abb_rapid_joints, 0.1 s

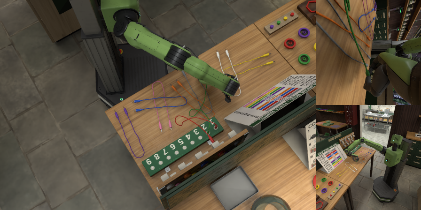R joints -54 136 69 100 -33, 438 -345 862, 16 71 -68, -98 18 -4, 1, tips 18 36 106, 19 58 108, 7 45 63, -10 43 56. Torso joints 502. Base. Camera 224 -1132 2512, -2 36 -93, 100 -8 -6
MoveAbsJ [-54.4,136.4,69.2,99.8,-33.2], vmax, fine, tool0;
g_MoveTo 0.7;
Set_thumb [17.9,35.8,106.3];
Set_index [19.0,57.9,108.2];
Set_middle [6.7,45.1,62.7];
Set_ring [-10.4,42.9,55.7];
Set_torso [502.1];
Set_base [0.0,0.0,0.0];

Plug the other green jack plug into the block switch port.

MoveAbsJ [-47.9,133.1,73.6,88.6,-26.5], vmax, fine, tool0;
g_MoveTo 0.5;
Set_thumb [17.8,41.3,102.8];
Set_index [19.5,51.5,104.7];
Set_middle [6.8,45.2,62.8];
Set_ring [-10.4,43.3,55.8];
Set_base [-0.2,0.0,0.0];
